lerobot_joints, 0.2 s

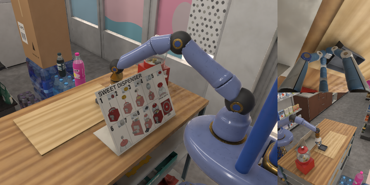R joints -8 53 16 76 -18 51 30, 613 172 34, 6 0 -100, 100 -3 6, 8, tips 0 -2 144, 15 7 146, -15 8 146. Torso joints 574. Base. Camera -85 806 766, 53 -63 -56, -74 -67 5
{"j1.pos": -8.4, "j2.pos": 52.8, "j3.pos": 15.8, "j4.pos": 75.9, "j5.pos": -17.9, "j6.pos": 50.7, "j7.pos": 30.5, "grip.pos": 5, "thumb_x.pos": 0.0, "thumb_y.pos": -2.2, "thumb_z.pos": 144.3, "index_x.pos": 14.7, "index_y.pos": 7.0, "index_z.pos": 145.7, "middle_x.pos": -15.4, "middle_y.pos": 7.6, "middle_z.pos": 145.5, "t1.pos": 573.7, "forward.pos": 0.0, "left.pos": 0.0, "turn_left.pos": 0.0}

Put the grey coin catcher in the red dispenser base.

{"j1.pos": -8.4, "j2.pos": 53.0, "j3.pos": 15.8, "j4.pos": 75.5, "j5.pos": -17.8, "j6.pos": 50.9, "j7.pos": 30.4, "grip.pos": 0, "thumb_x.pos": 0.0, "thumb_y.pos": 9.5, "thumb_z.pos": 136.6, "index_x.pos": -5.3, "index_y.pos": -2.0, "index_z.pos": 133.7, "middle_x.pos": 4.4, "middle_y.pos": -2.6, "middle_z.pos": 132.8, "t1.pos": 573.8, "forward.pos": 0.0, "left.pos": 0.0, "turn_left.pos": 0.0}
